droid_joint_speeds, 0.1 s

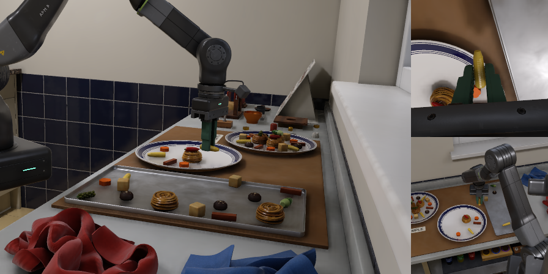R joints -45 48 77 0 55 36, 496 350 88, 0 0 -100, 17 -99 0, 14. Torso joints 476. Base. Camera 1138 -518 356, -59 78 -22, 79 61 6

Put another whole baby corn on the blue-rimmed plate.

[-0.39, 0.17, -0.13, -0.07, 0.00, 1.50, 0.88, 0.000, 0.000, 0.000, 0.00]
